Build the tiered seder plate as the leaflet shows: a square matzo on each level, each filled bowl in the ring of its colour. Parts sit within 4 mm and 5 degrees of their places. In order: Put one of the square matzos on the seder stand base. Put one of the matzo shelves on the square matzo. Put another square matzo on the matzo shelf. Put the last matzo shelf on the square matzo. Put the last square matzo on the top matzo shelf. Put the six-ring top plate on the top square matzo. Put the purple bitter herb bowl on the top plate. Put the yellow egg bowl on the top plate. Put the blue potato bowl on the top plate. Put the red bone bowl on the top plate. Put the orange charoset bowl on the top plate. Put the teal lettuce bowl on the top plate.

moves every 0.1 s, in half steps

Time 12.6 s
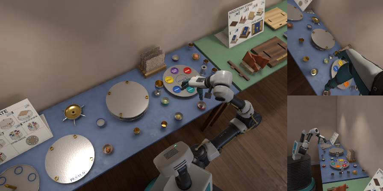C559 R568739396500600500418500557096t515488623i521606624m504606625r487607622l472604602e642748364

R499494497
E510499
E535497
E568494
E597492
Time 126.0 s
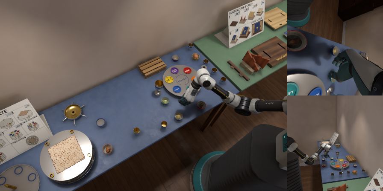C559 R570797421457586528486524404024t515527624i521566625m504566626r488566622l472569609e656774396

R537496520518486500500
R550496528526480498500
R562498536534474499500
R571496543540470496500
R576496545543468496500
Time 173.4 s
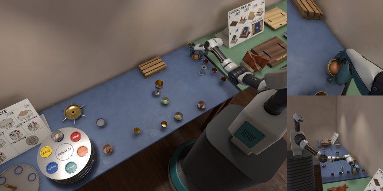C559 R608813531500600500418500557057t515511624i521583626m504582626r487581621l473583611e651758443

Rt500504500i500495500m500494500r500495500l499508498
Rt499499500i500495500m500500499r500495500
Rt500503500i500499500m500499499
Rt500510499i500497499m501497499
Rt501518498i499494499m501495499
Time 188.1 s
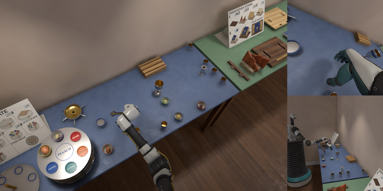C559 R481800388494599487493512599072t515503625i521590625m504590625r487591621l473592608e524763301

R593520526500536500500
R593520521500536500500
R595520518499536497500
R595516513499534497500
R598512512500534496500
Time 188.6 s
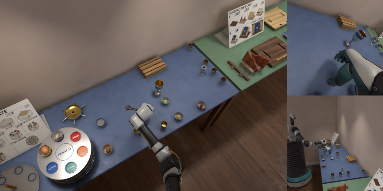C559 R505806394491599489524513596072t515503625i521590625m504590625r487591621l473592608e538761302

R599502511502534496500
R599494511502534496500
R599482511503534495500
R599474511503534495500
R600468509504534493500
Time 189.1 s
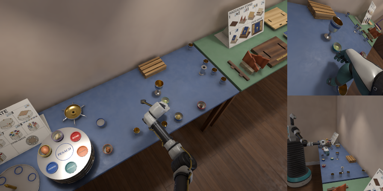C559 R531803398492599494553509585072t515503625i521590625m504590625r487591621l473592608e551755303

R602466505504534493500
R599472502505534491500
R597480498505532491500
R591490492505530491500
R580496491504526493500
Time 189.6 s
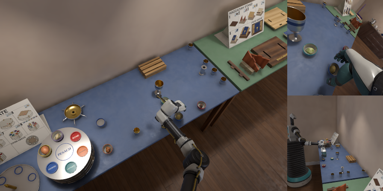C559 R556799399498600499575502566072t515503625i521590625m504590625r487591621l473592608e563746304

R556500489503518495500
R537498491502512496500
R517498493
hold
hold
hold
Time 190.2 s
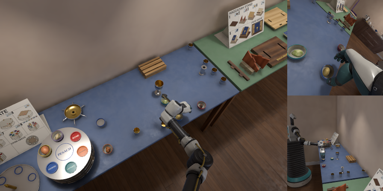C559 R562800398500600500580500561072t515503625i521590625m504590625r487591621l473592608e567743304

hold
hold
R498494495
hold
hold
R500496496
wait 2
R497504496
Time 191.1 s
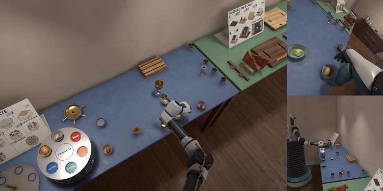C559 R562799398500600500579500561072t515503625i521590625m504590625r487591621l473592608e567742304

R496516495
R497530494498502499500
R497540494
R494544494
R496542495
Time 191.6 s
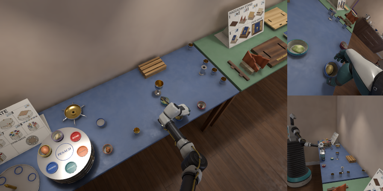C559 R562808397500600499580500560072t515503625i521590625m504590625r487591621l473592608e561750303

R497530496
R499518497
hold
hold
hold
R500496496t500504500i500495500m500495500r500495500l500492501
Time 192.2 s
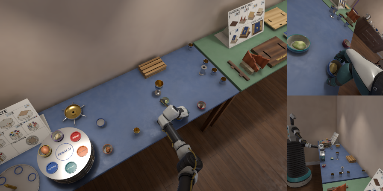C559 R561813397500600499580500560072t515503625i521590625m504590625r487591621l473592608e557753302

hold
Rt500504500m500495500r500495500l500493501
Rt500504500i500495500m500495500r500495500l500495500
Rt500504500i500495500m500495500r500495500l500495500
Rt500504500i500495500m500495500r500495500
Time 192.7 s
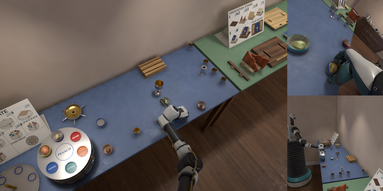C559 R561814397500600499580500560058t515509625i521582625m504583625r487583621l473581609e557753302

Rt500504500i500495500m500495500r500495500l500496500
Rt500499500i500495500m499500500r500495500l500495500
Rt500503500i500499500m500499500r500495500l500498500
Rt500511499i499497499m500498499
Rt501518498i499494499m500496499
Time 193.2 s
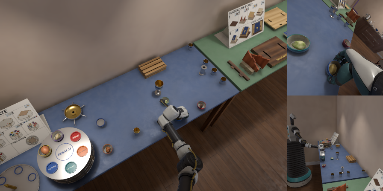C559 R561814397500600499580500560056t515509625i521580626m504581626r487576622l473576609e557753302

Rt501518498i499492499m500495499
Rt501518498i500489499m500492499r500498500l500499500
Ri500488499
Rr500498500
Rl500499500
hold
R499494497
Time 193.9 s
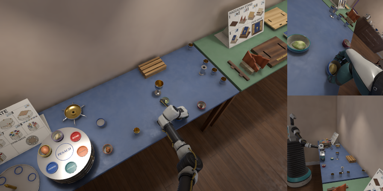C559 R561814397500600499580500560053t516512624i521580625m503580625r487573622l473575609e557753302

R499488497
R499478497
R495464497502496501500
R485452499502494501500
R465446497502486501500
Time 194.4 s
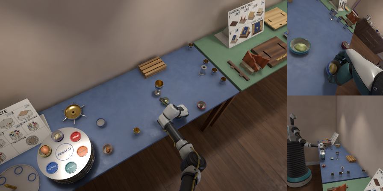C559 R560808397500600500579500562053t516512624i521580625m503580626r487573622l473575609e562750302

R445444497501480503500
R424452493501472503500
R409460487499468502500
R401472473499464502500
R400478462497464501500
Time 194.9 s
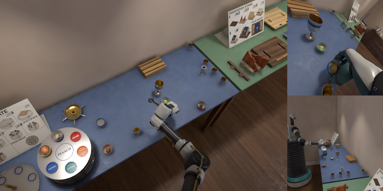C559 R540797395498600500561501579053t516512624i521580625m503580626r487573622l473575609e565747302

R409488450496464500500
R412492440496464500500
R422500430494464499500
R428504422493464496500t499518498
R441508416493464496500
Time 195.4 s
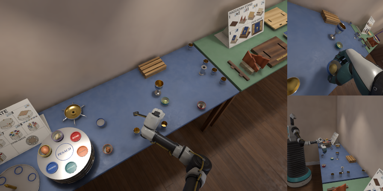C559 R520797381500600496536503593053t516512624i521580625m503580626r487573622l473575609e567750299

R446508411493464496500
R449504413493464496500
R449500418493464496500
R448492428494462499500
R444486440495462502500t502518498
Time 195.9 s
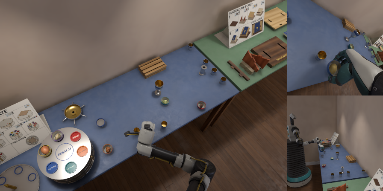C559 R507798360506600492504508600053t514512624i521579625m503580626r487573622l473575609e572751294

R441480454495462504500
R438480468496464507500
R435478481496464507500
R436480488496464507500
R437480491496464507500
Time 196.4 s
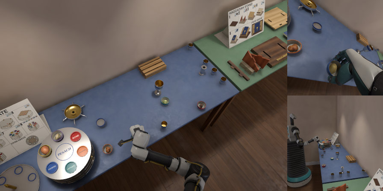C559 R492794351505599491471510595053t515512624i521579625m503580626r487573622l473575609e565759292

R439480494496466507500
R440478493495466504500
R447478492496468503500
R467486493499480502500
hold
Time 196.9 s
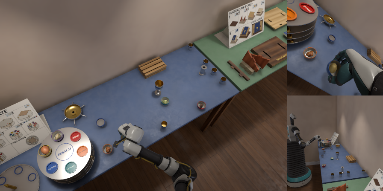C559 R477789349504599488443512581053t515512624i521579625m503580626r487573622l473575609e552766293

R499496497
hold
hold
R478488495499486502500
R456478492499472502500
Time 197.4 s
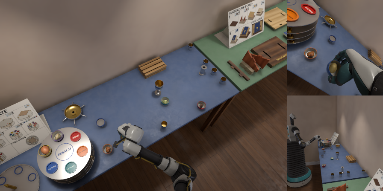C559 R475789349504599488440512579053t515512624i521579625m503580626r487573622l473575609e551766293

R447474492497466501500
R449474493498464499500
R451472494498464499500
R451470494500464500500
R448466495502464501500
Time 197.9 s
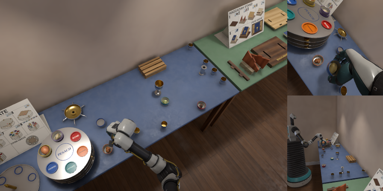C559 R463783348508599488419513557053t515512624i521579625m503580626r487573622l473575609e533769295

R447464496502464501500
R445462497500464500500
R443464496500464500500
R439466492501464503500
R437466486502464505500
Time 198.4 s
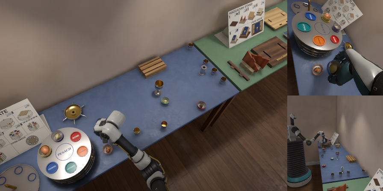C559 R450775347510599491406513531053t515512624i521579625m503580626r487573622l473575609e512765297

R434472480502464505500
R430478473500466504500
R423486462499466506500
R419490456501466507500
R419494449502466505500
